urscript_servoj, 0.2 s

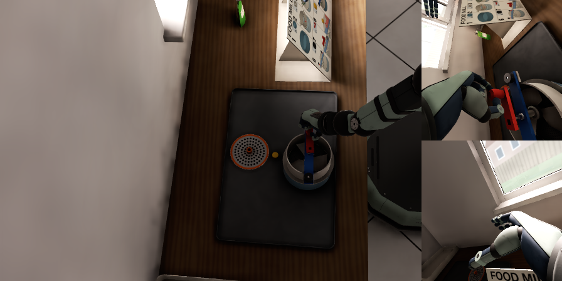R joints 149 21 -7 111 -58 12 25, 553 -107 1154, 14 97 -20, 99 -12 8, 81, tips 13 -10 103, 18 89 104, 3 90 105, -11 90 102. L joints 155 15 -14 126 -24 2 -78, 480 239 966, 30 21 -93, -57 82 0, 9, tips 15 -24 91, 15 -52 92, 6 -38 53, -8 -36 47. Torso joints 696. Base. Camera 494 952 2463, 16 -40 -90, -99 -11 -13
servoj([2.5984, 0.3591, -0.1239, 1.9390, -1.0110, 0.2099, 0.4370]) # right
rq_move(0) # right
set_thumb([0.013, -0.010, 0.103]) # right
set_index([0.018, 0.089, 0.104]) # right
set_middle([0.003, 0.090, 0.105]) # right
set_ring([-0.011, 0.090, 0.102]) # right
servoj([2.7134, 0.2575, -0.2449, 2.1971, -0.4165, 0.0407, -1.3637]) # left
rq_move(227) # left
set_thumb([0.015, -0.024, 0.091]) # left
set_index([0.015, -0.052, 0.092]) # left
set_middle([0.006, -0.038, 0.053]) # left
set_ring([-0.008, -0.036, 0.047]) # left
set_torso([0.696])
set_base([0.000, 0.000, 0.0000])

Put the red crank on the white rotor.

servoj([2.7131, 0.2401, -0.2382, 2.2081, -0.4074, 0.0667, -1.3659]) # left
rq_move(255) # left
set_thumb([0.015, -0.034, 0.086]) # left
set_index([0.018, -0.040, 0.085]) # left
set_base([0.000, 0.000, 0.0001])
